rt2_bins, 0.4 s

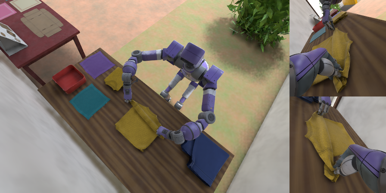R 607 -223 29, 1 0 -100, 72 70 0, 0, tips 14 42 125, 22 52 126, 1 51 125, -12 47 121. L 639 165 28, 0 0 -100, -12 99 0, 0, tips 12 -45 125, 23 -53 126, 4 -55 127, -13 -47 122. Base. Camera 968 188 1196, -37 -26 -89, -67 74 6

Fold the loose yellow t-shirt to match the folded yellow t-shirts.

0 96 128 126 129 129 132 255 128 128 128 128 128 128 128 128 128 128 128 128 94 128 127 128 127 124 255 128 128 128 128 128 128 128 128 128 128 128 128 128 128 128
